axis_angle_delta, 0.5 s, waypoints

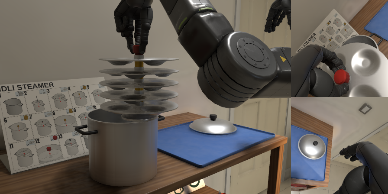R 435 42 459, 0 0 -100, 100 0 0, 96, tips 15 -12 123, 21 106 124, 4 106 125, -13 107 122, -28 104 102. L 270 624 393, -1 0 -100, -100 -9 1, 23, tips 14 -27 124, 24 -65 125, 6 -65 125, -10 -43 56, -22 -42 51. Base. Camera -410 842 403, 93 -32 -18, -33 -95 0

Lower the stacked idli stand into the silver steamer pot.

right position: -0.3 -0.2 0.1; rotation: 0.52 -0.86 -0.02 0.2
left position: -0.4 -0.1 0.5; rotation: 0.55 -0.82 0.16 0.3; gripper: 0.8; thumb: 0.3 -3.2 -1.3; index: -0.3 1.8 -0.7; middle: -0.1 1.6 -0.7; ring: 0.0 0.0 0.0; little: 0.1 0.1 0.1
base: 3.2 2.4 0.3
